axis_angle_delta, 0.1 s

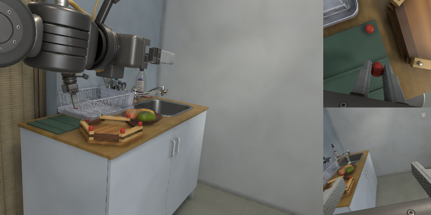R 588 -252 1288, 52 85 -9, 85 -52 0, 110. L 302 570 969, 19 8 -98, 38 -93 0, 20. Base. Camera 568 -764 1311, 13 96 -24, 99 -11 9

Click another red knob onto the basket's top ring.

right position: 0.0 0.0 0.0
left position: 3.5 -5.7 -0.2; rotation: -0.64 0.68 -0.37 0.2; gripper: 0.0
base: 0.0 0.0 0.0
